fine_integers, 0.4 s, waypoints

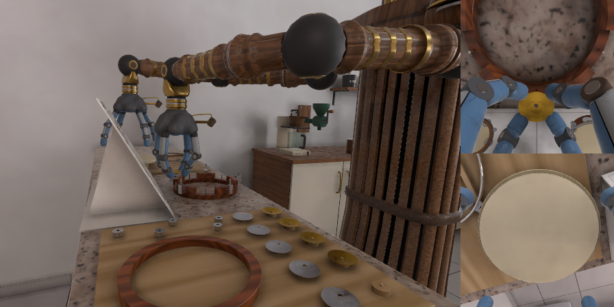R 800 -486 992, 0 0 -100, 89 45 0, 195, tips 0 -110 179, 109 0 179, 0 109 179, -109 0 179. L 694 -135 939, 0 0 -100, -70 71 0, 39, tips 0 28 179, 29 0 179, 0 -31 178, -30 0 179. Base. Camera 864 655 1121, -39 -91 -16, -92 39 3
79964,-48572,99170,16510,26726,-21,19540,0,-10961,17892,10943,2,17897,2,10942,17897,-10941,2,17898,69385,-13512,93889,11938,-29024,-26,3933,0,2768,17908,2937,-20,17887,-27,-3125,17837,-2958,4,17913,0,0,0

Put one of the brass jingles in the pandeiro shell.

79968,-48566,99181,16507,26720,-36,19540,0,-10955,17894,10935,2,17900,2,10935,17900,-10935,3,17900,69340,-13454,91228,12033,-28958,-4,2432,0,1862,17508,1692,3,17317,75,-1995,17388,-1658,220,17316,50,25,2
